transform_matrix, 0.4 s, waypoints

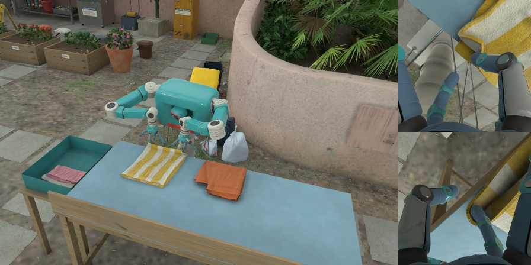R 298 -132 848, 5 1 -100, 100 6 5, 27, tips 0 -20 123, 92 0 112, 0 20 123, -96 0 108. L 287 113 847, 5 -1 -100, 100 7 5, 25, tips 0 20 123, 96 0 109, 0 -19 123, -93 0 111. Base. Camera 1841 847 2095, -78 -32 -54, -41 91 5
right matrix: -0.060 0.997 0.054 0.298 0.998 0.059 0.011 -0.132 0.007 0.054 -0.999 0.848; gripper: 0.027; thumb: 0.000 -0.020 0.123; index: 0.092 0.000 0.112; middle: 0.000 0.020 0.123; ring: -0.096 0.000 0.108
left matrix: -0.066 0.996 0.051 0.287 0.998 0.067 -0.007 0.113 -0.011 0.050 -0.999 0.847; gripper: 0.025; thumb: 0.000 0.020 0.123; index: 0.096 0.000 0.109; middle: 0.000 -0.019 0.123; ring: -0.093 0.000 0.111
base: 0.000 0.000 0.000

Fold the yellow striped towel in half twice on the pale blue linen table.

right matrix: -0.058 0.997 0.052 0.303 0.998 0.058 0.013 -0.132 0.010 0.053 -0.999 0.888; gripper: 0.026; index: 0.096 0.000 0.108; middle: 0.000 0.019 0.123
left matrix: -0.066 0.997 0.049 0.285 0.998 0.066 -0.003 0.113 -0.007 0.049 -0.999 0.887; gripper: 0.026; thumb: 0.000 0.019 0.123; middle: 0.000 -0.020 0.123; ring: -0.094 0.000 0.111
